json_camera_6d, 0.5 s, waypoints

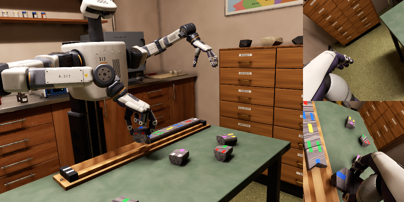R -38 102 827, 6 98 21, 100 -5 -5, 41, tips 15 18 124, 24 75 125, 6 75 125, -10 42 56, -22 42 51. L 289 -198 1331, 6 98 21, -78 -8 62, 96, tips 15 12 123, 21 -106 124, 4 -106 125, -13 -107 122, -28 -104 102. Base. Camera 366, -6 -98 -21
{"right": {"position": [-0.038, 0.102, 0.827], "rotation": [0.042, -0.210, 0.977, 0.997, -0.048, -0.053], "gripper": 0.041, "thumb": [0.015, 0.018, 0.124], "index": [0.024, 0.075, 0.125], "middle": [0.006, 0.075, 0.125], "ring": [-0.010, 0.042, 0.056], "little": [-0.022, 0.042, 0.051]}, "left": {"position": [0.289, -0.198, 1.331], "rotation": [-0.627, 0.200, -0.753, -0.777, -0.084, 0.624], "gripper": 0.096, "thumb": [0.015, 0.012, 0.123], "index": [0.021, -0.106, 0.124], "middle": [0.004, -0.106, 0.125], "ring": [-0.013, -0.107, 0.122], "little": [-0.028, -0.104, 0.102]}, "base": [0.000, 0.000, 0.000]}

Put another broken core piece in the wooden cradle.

{"right": {"position": [-0.047, 0.102, 0.877], "rotation": [0.690, -0.193, 0.698, 0.721, 0.098, -0.686], "gripper": 0.026, "thumb": [0.018, 0.054, 0.112], "index": [0.022, 0.056, 0.121], "middle": [0.005, 0.056, 0.119], "ring": [-0.011, 0.042, 0.056], "little": [-0.021, 0.041, 0.051]}, "left": {"position": [0.288, -0.199, 1.331], "rotation": [-0.627, 0.200, -0.753, -0.777, -0.083, 0.624], "gripper": 0.096, "thumb": [0.015, 0.012, 0.123], "index": [0.021, -0.106, 0.124], "middle": [0.004, -0.106, 0.125], "ring": [-0.013, -0.107, 0.122], "little": [-0.028, -0.104, 0.102]}, "base": [0.000, 0.000, 0.000]}
